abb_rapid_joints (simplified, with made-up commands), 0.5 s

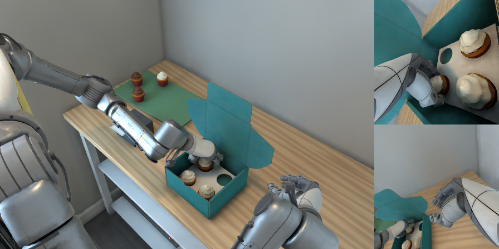R joints 6 46 16 112 84 -71 45, 574 -389 312, 4 85 -52, 98 -13 -14, 22, tips 15 32 134, 25 69 135, 6 70 135, -11 70 131. L joints 42 17 -77 90 3 -68 46, 596 -44 49, 21 27 -94, -79 62 0, 50, tips 13 -17 134, 26 -83 136, 7 -83 135, -11 -46 63. Torso joints 899. Base. Camera 137 -692 966, 38 63 -67, 84 -54 -3
T_ROB_R: MoveAbsJ [5.9,45.9,16.2,112.3,83.7,-71.2,44.7], v10, fine, tool0;
T_ROB_R: g_MoveTo 21.9;
T_ROB_R: Set_thumb [15.5,31.5,133.7];
T_ROB_R: Set_index [24.8,69.4,135.2];
T_ROB_R: Set_middle [6.4,69.8,135.3];
T_ROB_R: Set_ring [-11.2,70.2,131.4];
T_ROB_L: MoveAbsJ [41.8,17.5,-76.8,90.0,3.4,-68.1,46.1], v10, fine, tool0;
T_ROB_L: g_MoveTo 50.3;
T_ROB_L: Set_thumb [13.0,-16.8,134.1];
T_ROB_L: Set_index [25.6,-83.3,135.6];
T_ROB_L: Set_middle [6.7,-83.2,135.4];
T_ROB_L: Set_ring [-10.7,-45.6,63.2];
Set_torso [899.4];
Set_base [0.0,0.0,0.0];

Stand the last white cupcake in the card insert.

T_ROB_R: Set_thumb [15.5,31.9,133.8];
T_ROB_R: Set_index [24.7,68.9,135.2];
T_ROB_R: Set_middle [6.3,69.3,135.3];
T_ROB_L: g_MoveTo 63.3;
T_ROB_L: Set_thumb [12.5,-11.3,134.1];
T_ROB_L: Set_index [25.6,-90.7,135.6];
T_ROB_L: Set_middle [6.7,-90.7,135.3];
T_ROB_L: Set_ring [-10.7,-43.5,70.8];
Set_base [-0.1,0.1,0.0];
